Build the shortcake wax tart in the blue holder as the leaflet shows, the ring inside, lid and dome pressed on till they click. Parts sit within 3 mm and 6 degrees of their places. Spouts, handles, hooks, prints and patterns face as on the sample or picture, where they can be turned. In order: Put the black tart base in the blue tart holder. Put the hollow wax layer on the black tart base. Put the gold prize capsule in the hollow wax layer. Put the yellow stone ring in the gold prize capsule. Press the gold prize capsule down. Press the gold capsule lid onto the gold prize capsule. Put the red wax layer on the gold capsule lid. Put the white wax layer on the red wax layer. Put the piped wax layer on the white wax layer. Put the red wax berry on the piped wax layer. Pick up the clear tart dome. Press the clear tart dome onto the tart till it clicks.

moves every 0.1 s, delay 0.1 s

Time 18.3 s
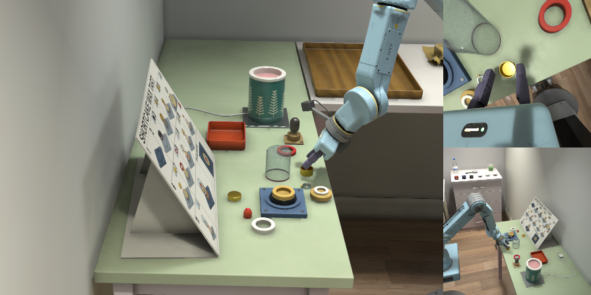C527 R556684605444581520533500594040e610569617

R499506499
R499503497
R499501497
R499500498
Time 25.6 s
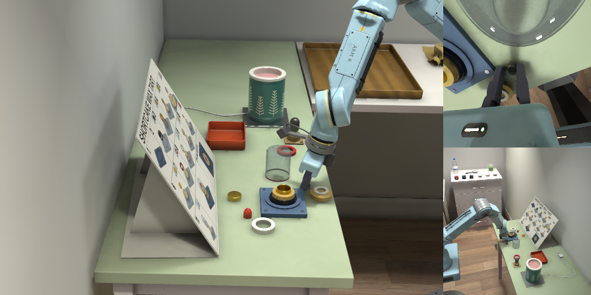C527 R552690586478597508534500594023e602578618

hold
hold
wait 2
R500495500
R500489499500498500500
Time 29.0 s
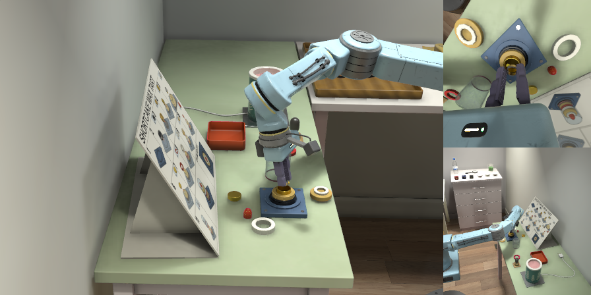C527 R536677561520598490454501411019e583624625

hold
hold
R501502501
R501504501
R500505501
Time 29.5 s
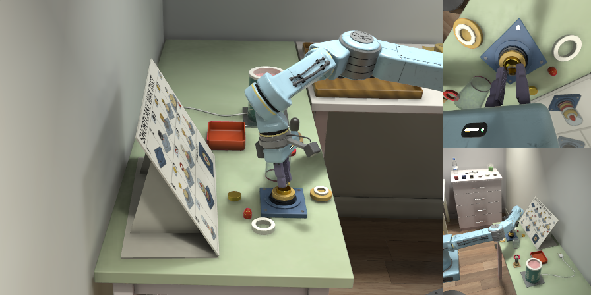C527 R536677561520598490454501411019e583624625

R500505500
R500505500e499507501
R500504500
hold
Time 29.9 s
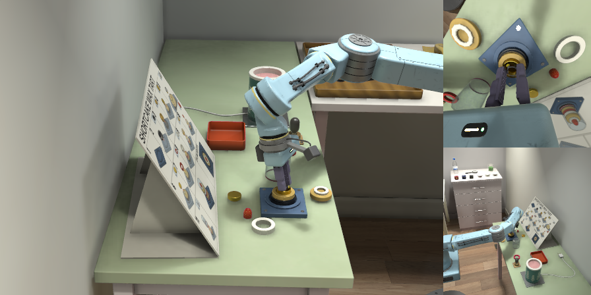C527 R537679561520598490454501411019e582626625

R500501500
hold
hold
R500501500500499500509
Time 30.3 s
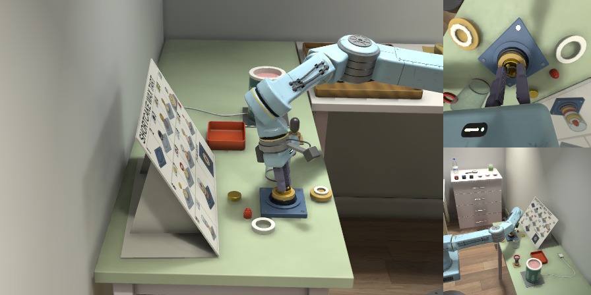C527 R536680561520598490454501411019e582627625

hold
R500501500500500500500
hold
hold
hold
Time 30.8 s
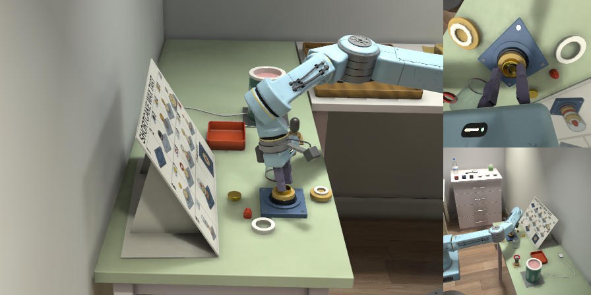C527 R536680561520598490454501411028e582627625

R499495500500501500500
R498491501499504500512
R491490504497513499500
R483494507494522498500
R479498509492528497500
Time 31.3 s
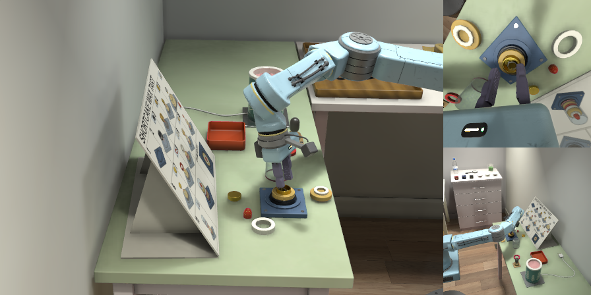C527 R535677562519597487446499416035e583625626

R477500510491532497500
R475500510491533497500
R474500511490533497500e502508515
R475501511490533497500e503510517
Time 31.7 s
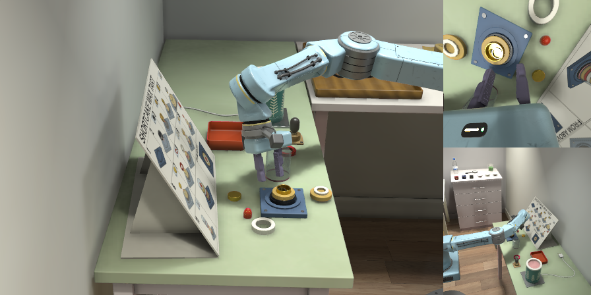C527 R525676566513593467414494449040e583627631

R475501511491532497500
R475501511491532497500
R475502511491532497500
R477507510492529497500
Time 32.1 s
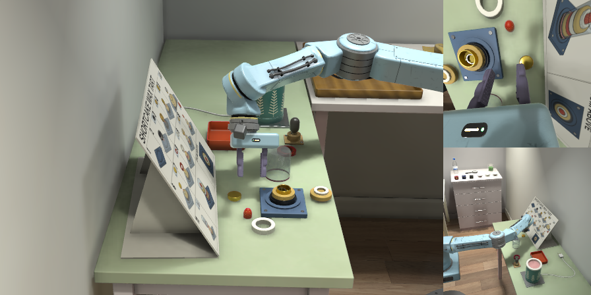C527 R515677569499588453400495492040e584630637

R480512507494524498500
R487515504496515499500
R495513500498506500500
R499507499
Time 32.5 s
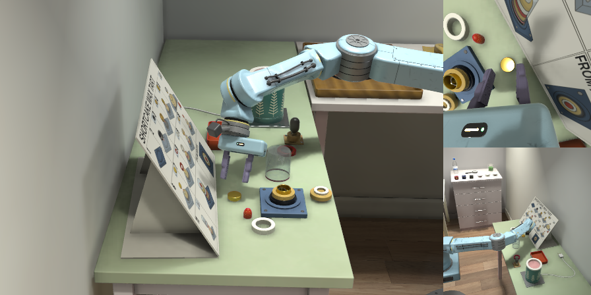C527 R505680573482583447405500532040e585632640

hold
hold
hold
R501502497
R502505495
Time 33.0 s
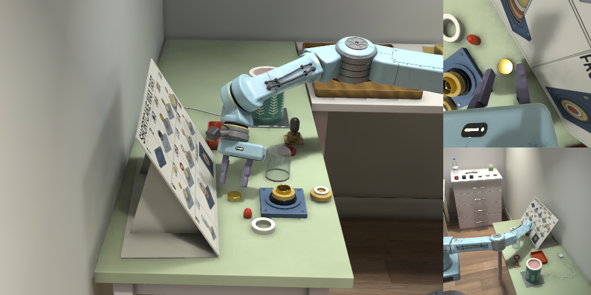C527 R505683573481582447406500534040e585633640

R503510494
R503513494
R502512495
R501509498
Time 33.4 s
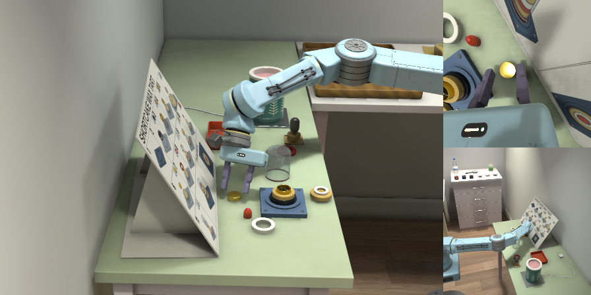C527 R506687570481582447406500534040e585635640

R502504499
R503501499
hold
R501500500
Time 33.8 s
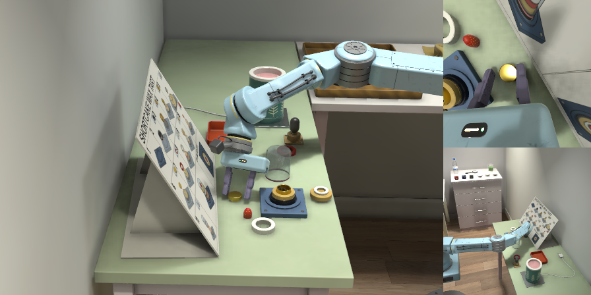C527 R507689570481582447406500534040e585635640

R500500500500500500485
R500500500
hold
hold
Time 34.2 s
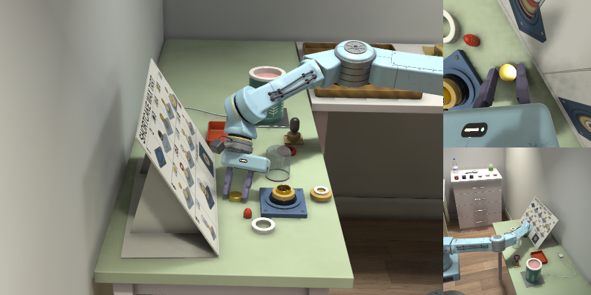C527 R507689570481582447406500534031e585635640

hold
R500500500500500500493
R500499500500500500504
R500496500
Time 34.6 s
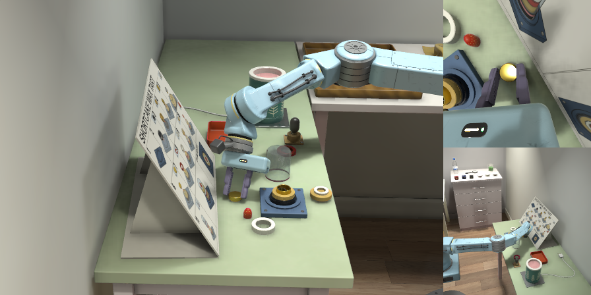C527 R507689570481582447406500534030e585635640

R501491500
R504482499500502500500
R508476498500505500500
R517478497500510500500
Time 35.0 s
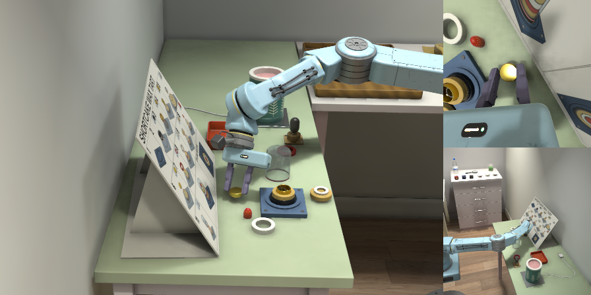C527 R507685569480582447406500535030e585632641

R525483496500514500500
R529488495500515500500
R530491495500516500500
R529492495500516500500
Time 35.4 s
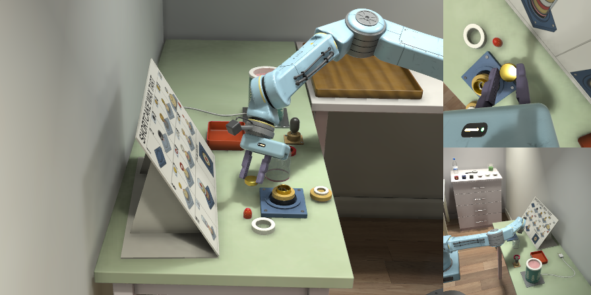C527 R516678568472582451413500550030e590615646

R529492495500517500500e517445482
R527496495500515500500e516449473
R524499496500513500500
R515503498500508499500
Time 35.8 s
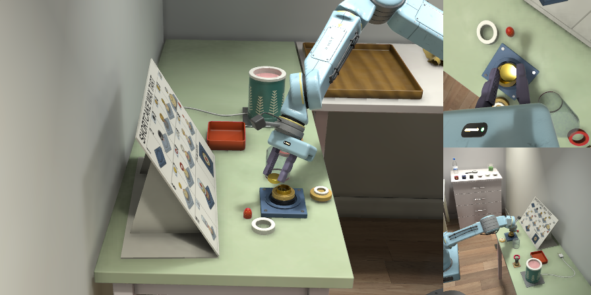C527 R530674566459582460430499571030e598591639

R506507500500504499500
R501507501
hold
hold
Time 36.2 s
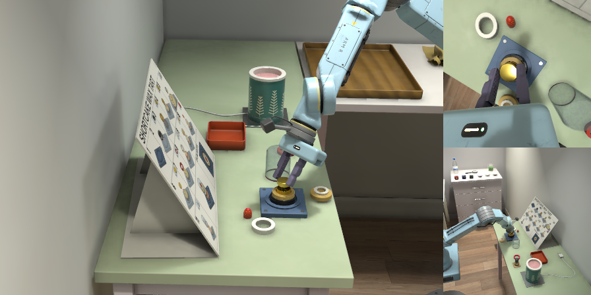C527 R534676566456582464436500577030e600584631

hold
R500502500
R499504500
R499506500
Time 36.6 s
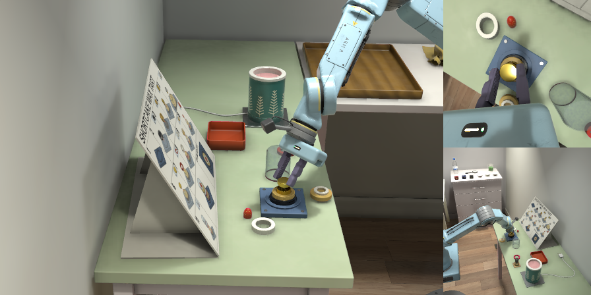C527 R534676566456582464436500577030e600584631

R500506500
R501506500
R500505500
R500506500
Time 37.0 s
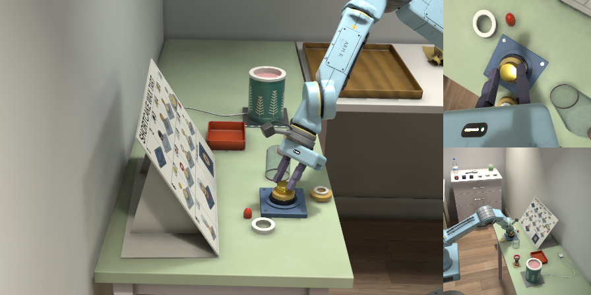C527 R534679566456582464436500577030e599585630

R500507501
R500507501
hold
hold
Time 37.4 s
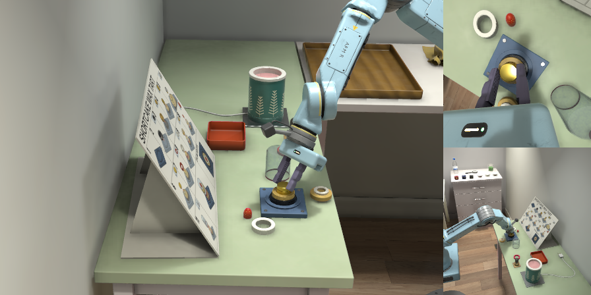C527 R534679566456582463436500577030e599585629

R500510500
R499512500
R500513500
R500515500
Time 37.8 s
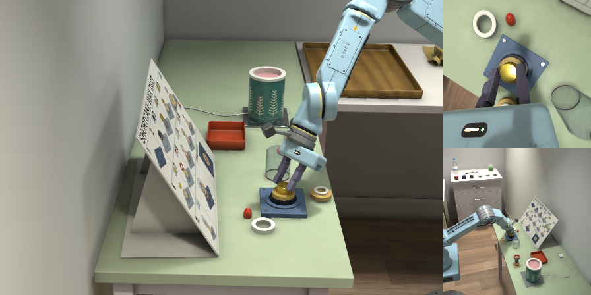C527 R534679566456581462436500577030e599584629

hold
hold
R499512501
R499508501
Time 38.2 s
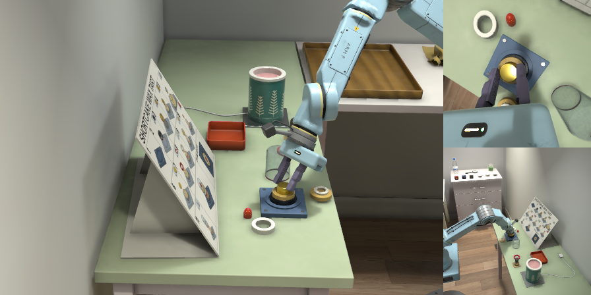C527 R534679566455581462436501577030e599584628

R499504501
R499501500502500499510
R500500500
R500500500
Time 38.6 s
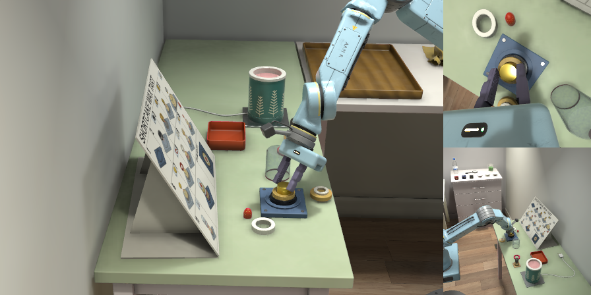C527 R534679566456582463436500577035e599585629

hold
hold
R498499502
R497497503
hold
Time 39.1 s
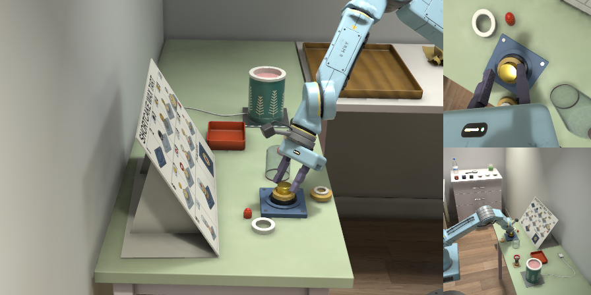C527 R533679566456582464436500577040e599585630

hold
hold
R500495501
R500489501
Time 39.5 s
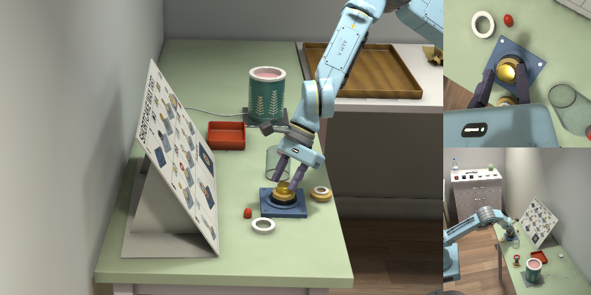C527 R533678567456582464436500577040e599585631

R502480506500503501500
R503475512500508501519
R506481521500514500500
R508492527500518500500
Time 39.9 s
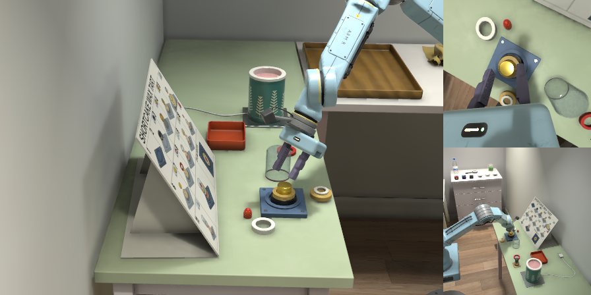C527 R534670570454582466440499580041e604579631

R508497527500518500500e519473470
R508498525500516500500e513484487
R507500526500516500500e508493503
R508500527500518501500
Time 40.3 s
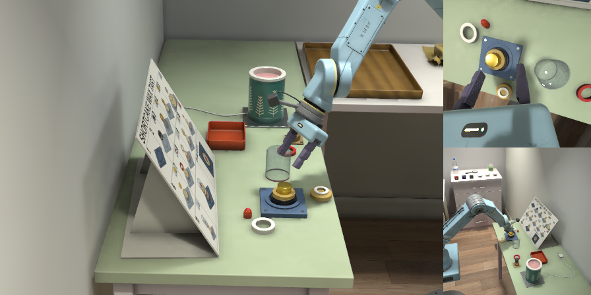C527 R537668581447582479463499593059e612568622

R510500531500521501500
R511500534500522500500
R511500533500522500500
R511501534500523500500
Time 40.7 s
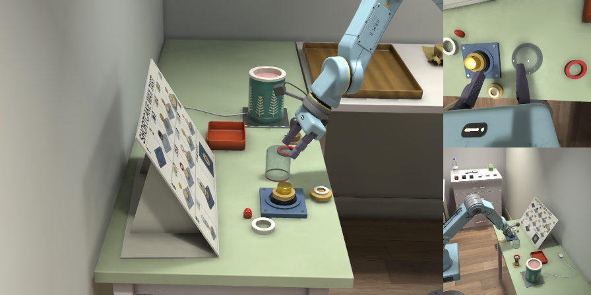C527 R540668595442581495491499600059e615566626

R511501534500522500500
R512500533500522500500
R512500534500522501500e505496501
R512501534500522501500e503498502
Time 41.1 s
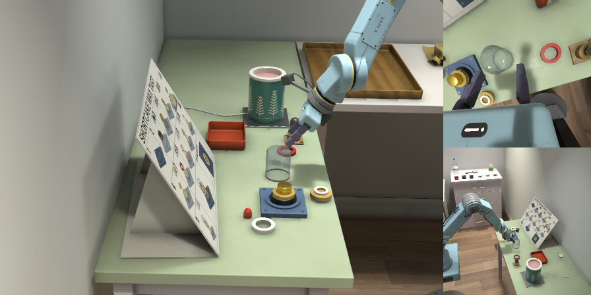C527 R545668610443581515525500597059e619563626

R512503534501522500500e501499501
R512509533501522500500
R511517532500521500500
R508525526500516500500
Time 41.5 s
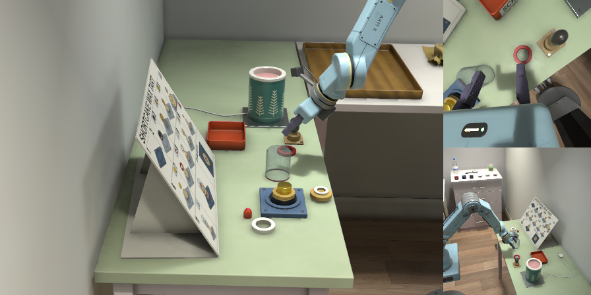C527 R549669623449580531552500585059e619563627

R504530516500510500500
R502526508500505500500
R500516503
R501508501
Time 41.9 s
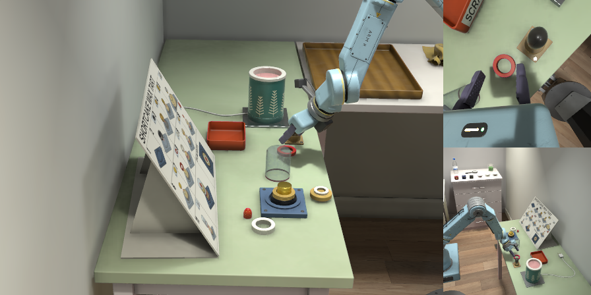C527 R552681633457581541569500572059e612570629

R500503500
hold
hold
R498502500
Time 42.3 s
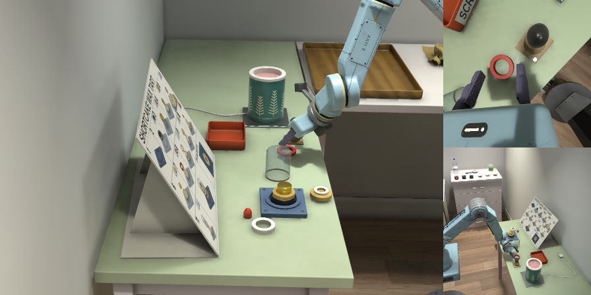C527 R552683633457580541569500572059e610571629

R495505500
R494510501e492510505
R495513501e491512506
R496511502
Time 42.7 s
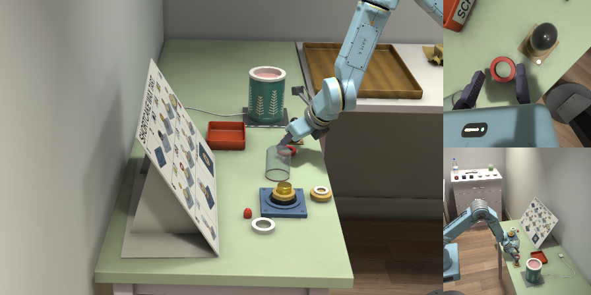C527 R550686633457581541569500572059e608573630

R498508501
R498504499
R498502497
R498500498
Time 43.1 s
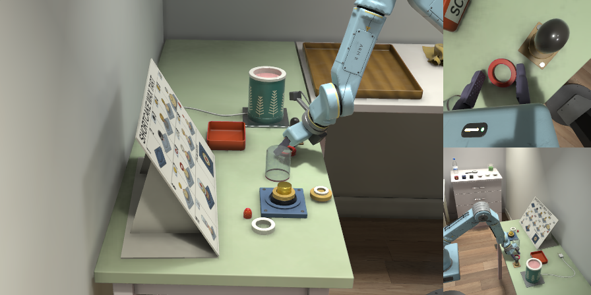C527 R549689633457580541569500572059e606577631

hold
R500500500
R500500500500500500488
hold
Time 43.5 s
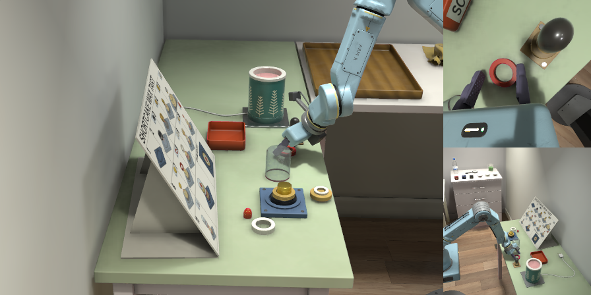C527 R548689633457580541569500572059e606577630

R500500500
hold
hold
R500495500
R500487499
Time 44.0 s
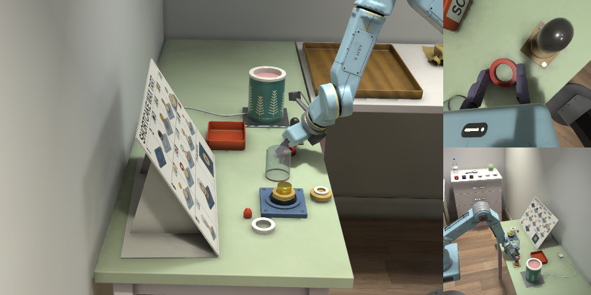C527 R548689633457580541569500572049e605577630

R500475499
R499465496500499500500
R497461484500497500500e521476490
R494463471500495500500e518480487
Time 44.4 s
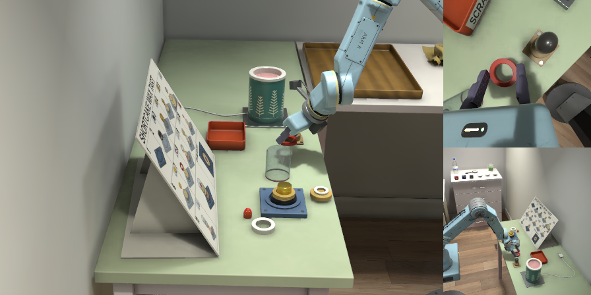C527 R548681633457580541569500572049e612570628

R491475458500492500500e508489482
R489490451500490500500e498499480
R488497446500490500500e492504480
R489499446501490500500e490507480
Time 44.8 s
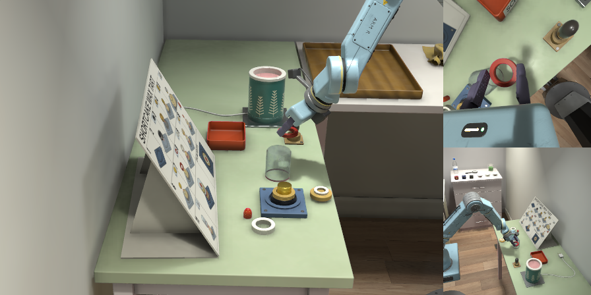C527 R545668615452580535560501580049e616564621

R490500446500490500500
R489501446500489500500
R489500446500489500500
R489502447500490500500e488512481
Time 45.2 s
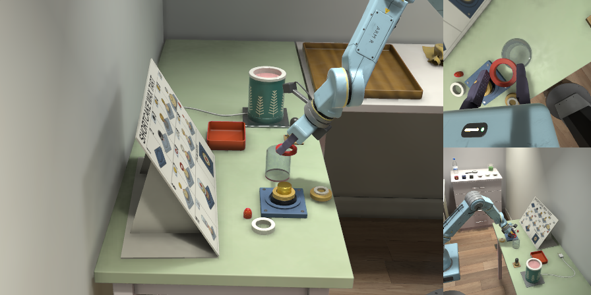C527 R542668594448580529549500587049e612567612

R492508457500492500500
R494515468500494500500
R496515482500496500500
R498513493
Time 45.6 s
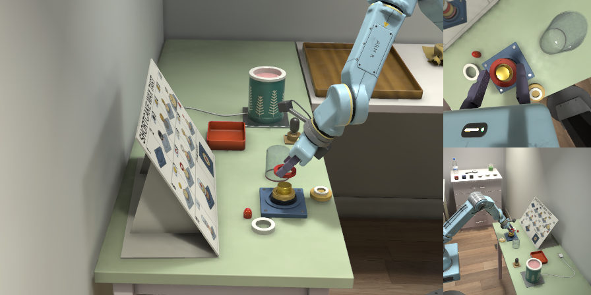C527 R538671572445580522536499593049e606573604

R500508500
hold
hold
hold
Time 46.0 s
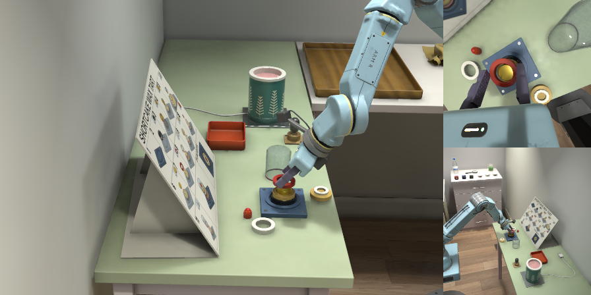C527 R538675570444580521534500594049e605576602

hold
R500502500
R500505500
R500506500
R500506500
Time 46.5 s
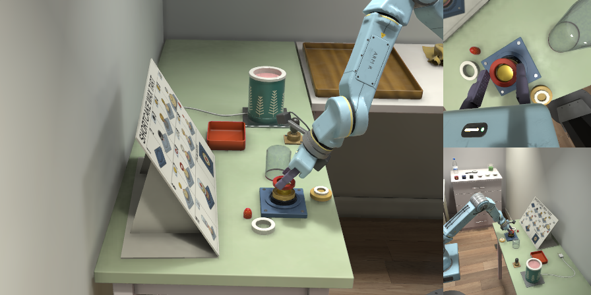C527 R538676570444580521534500594049e604576602

R500506500
R500506500
R500505500
R500505500
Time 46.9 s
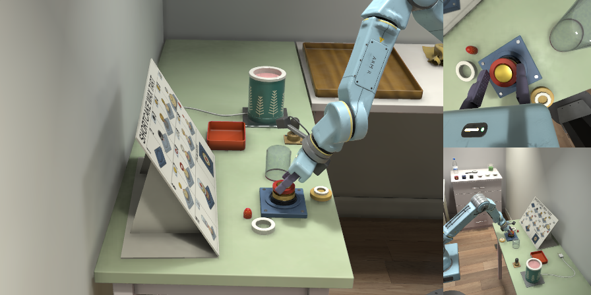C527 R538679570444580521534500594049e603578601

R500505500
hold
hold
R500502501500500500509
